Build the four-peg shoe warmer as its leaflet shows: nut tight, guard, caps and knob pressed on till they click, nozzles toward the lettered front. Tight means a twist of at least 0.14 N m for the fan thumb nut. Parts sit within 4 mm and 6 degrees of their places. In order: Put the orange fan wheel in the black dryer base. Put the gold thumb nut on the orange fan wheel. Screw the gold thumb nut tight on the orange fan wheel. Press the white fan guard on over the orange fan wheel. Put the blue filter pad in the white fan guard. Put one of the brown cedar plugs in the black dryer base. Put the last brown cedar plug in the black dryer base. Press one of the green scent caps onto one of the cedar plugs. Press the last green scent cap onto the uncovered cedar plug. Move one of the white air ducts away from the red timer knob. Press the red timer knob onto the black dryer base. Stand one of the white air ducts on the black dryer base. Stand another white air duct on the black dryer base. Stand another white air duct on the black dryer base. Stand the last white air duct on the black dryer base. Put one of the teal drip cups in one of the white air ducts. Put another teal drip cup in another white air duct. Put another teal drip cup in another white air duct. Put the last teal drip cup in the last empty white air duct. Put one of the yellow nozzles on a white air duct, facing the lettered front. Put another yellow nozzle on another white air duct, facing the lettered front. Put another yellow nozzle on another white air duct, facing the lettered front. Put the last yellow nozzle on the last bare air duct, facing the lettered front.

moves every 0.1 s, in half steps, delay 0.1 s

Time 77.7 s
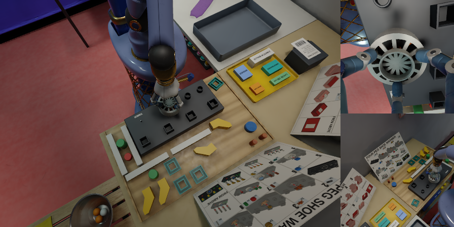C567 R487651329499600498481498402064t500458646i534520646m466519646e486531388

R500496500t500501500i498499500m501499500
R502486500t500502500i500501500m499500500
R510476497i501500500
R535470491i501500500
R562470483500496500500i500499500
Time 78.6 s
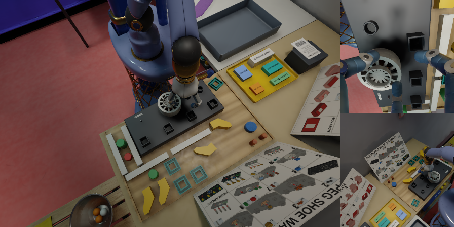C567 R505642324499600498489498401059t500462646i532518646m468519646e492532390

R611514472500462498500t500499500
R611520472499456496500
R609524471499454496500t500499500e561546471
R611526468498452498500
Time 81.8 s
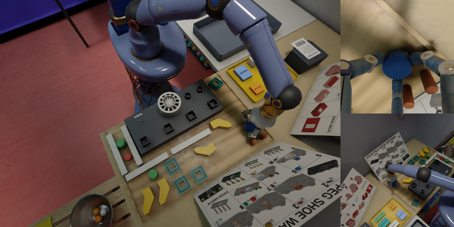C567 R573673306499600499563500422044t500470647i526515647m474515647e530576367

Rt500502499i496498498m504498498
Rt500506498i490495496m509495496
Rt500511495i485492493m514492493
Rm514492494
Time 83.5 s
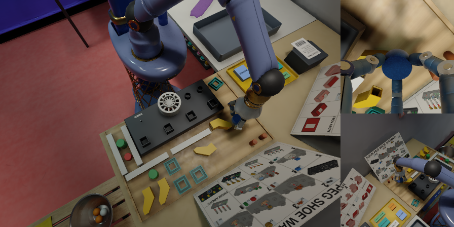C567 R553657310501600499562499421040t500472646i524514646m476514646e521557374

R392450525505506495500
R392454525505506493500
R391454527505508493500
R391456527506510497500
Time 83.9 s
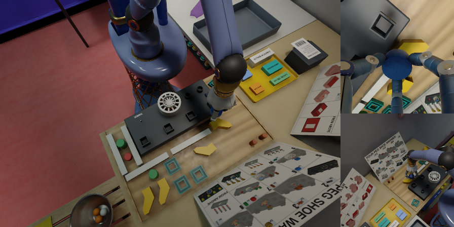C567 R530647316506600501558497419040t500472646i524514646m476514646e504541379

R389460528503512506500
R389464530500514512500
R391470531498514512500
R391480531498512512500
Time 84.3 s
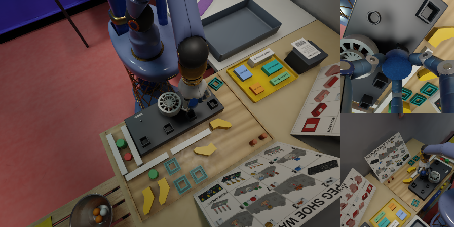C567 R506638322503600501550499414040t500472646i524514646m476514646e486531386

R403500532499508508500
R425518527501506506500
R456526516
R482526504
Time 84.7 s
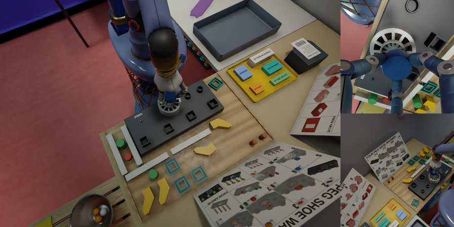C567 R487640329499600500545500411040t500472646i524514646m476514646e472527391

R496516501
R500506500
hold
hold
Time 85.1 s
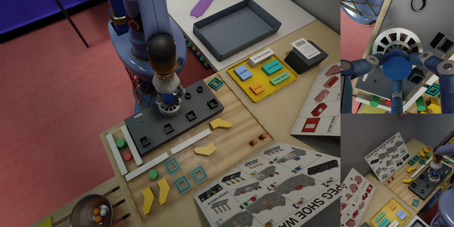C567 R487642329498600500545501411040t500472646i524514646m476514646e474527390

hold
R500504500
R502508500502500502500
R502510500e525506494
R502512500e522504495
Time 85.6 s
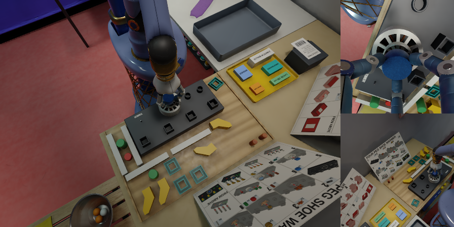C567 R487643329498600501545502411040t500472646i524514646m476514646e475528390

R502510502
R500510500
R500512500
R500512500
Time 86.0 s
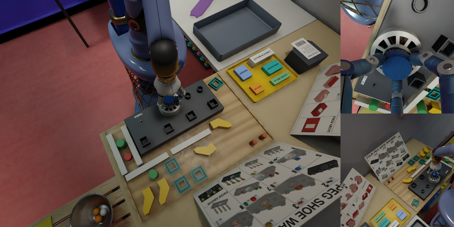C567 R487646329498600501545502411040t500472646i524514646m476514646e479528389

R498510500m514494494
R500510500
R500510500
R500508498
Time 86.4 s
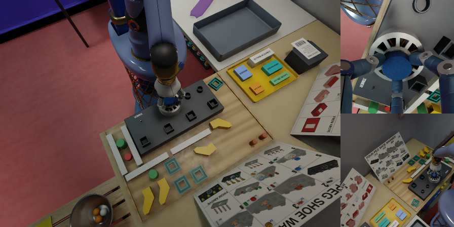C567 R487648329497600501545502411040t500472646i524513646m476514646e481529387

hold
R500500500
hold
hold
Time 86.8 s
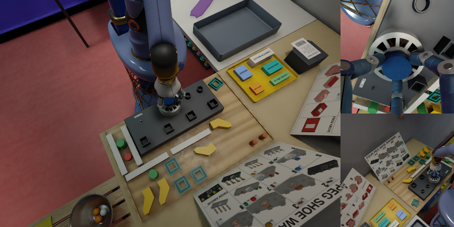C567 R487648329498600501545502411040t500472646i525513646m476514646e481529387

hold
Ri485494495m513493495
hold
R500500500t500506498i492497498m508496498
Rt500501500i499499500m501500500
Rt500499500i501500500m499500500
Rt500498500i501500500m499501500
Rt500498500i502501500m499501500
Rt500498500m498501500
Rt500496500i504503500m496503500
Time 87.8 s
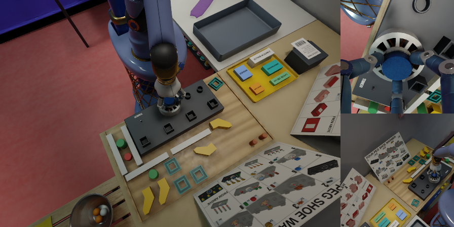C567 R487648329498600501545502411045t500469646i527515646m474515646e481529387

Rt500496500i504503500
Rm497502500
hold
Rt500499500
hold
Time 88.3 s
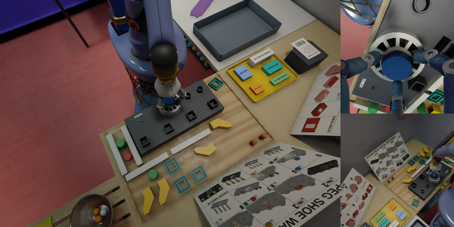C567 R487648329498600501545502411055t500465646i531517647m469518646e481529387

R500492500
R502480498
R515472492
R538470483
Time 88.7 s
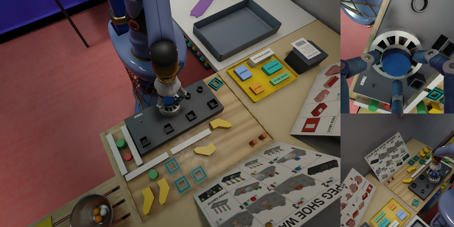C567 R488645328498600501545502411056t500464647i531518647m469518646e479529388

R565474471t500505500i496498500m504498500
R589480459
R604488451t500509500i495498500m507495500
R610498448497498496500t500505500i496498500m504498500
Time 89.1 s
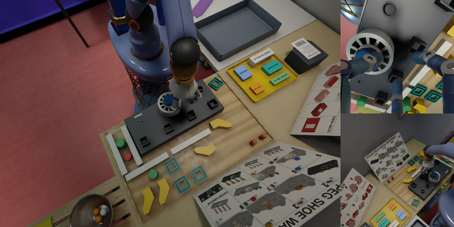C567 R503640321497600501545502411048t500469646i528516647m472516646e486530387

R610506450495498495500t500505500i496498500m504498500
R610512450495498493500i496497500m503498500
R608516449495498493500t500503499i497498499m503498499e566548469
R606522449495498495500t500501500i499499500m500499500
